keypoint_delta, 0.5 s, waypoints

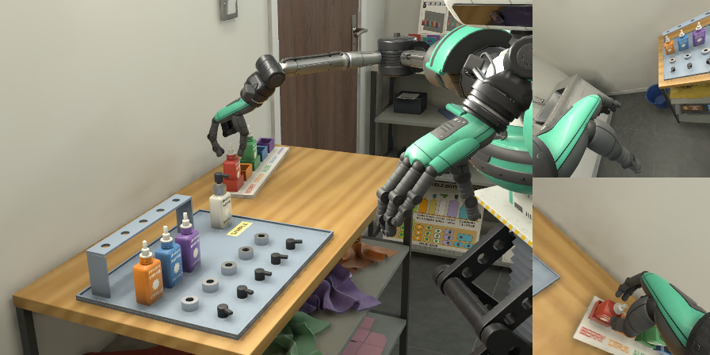R -105 528 1634, 0 100 0, -95 0 31, 36, tips 14 20 124, 24 71 126, 6 72 125, -10 42 57, -22 41 51. L 195 362 826, 0 100 0, 99 0 16, 96, tips 15 12 123, 21 -106 124, 4 -106 125, -13 -107 122, -28 -104 102. Base. Camera 636, -1 34 94, 100 3 0

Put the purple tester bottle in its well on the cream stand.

R463454423508500496490500504t501497500i500506499m500505500r500499508l500498507 L500500500
